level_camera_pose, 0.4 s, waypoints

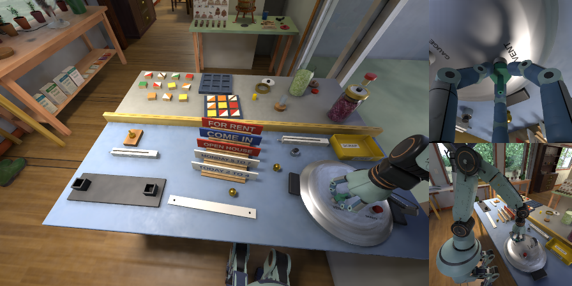R 416 519 157, 0 100 0, -98 0 -20, 21, tips 0 -18 145, 16 9 145, -16 9 145. Base. Head 15 54. Camera 604, 0 81 59, 100 0 0
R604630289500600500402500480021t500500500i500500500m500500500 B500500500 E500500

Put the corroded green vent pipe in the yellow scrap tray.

R604621289500600500402500480006t500510495i486492492m514493493
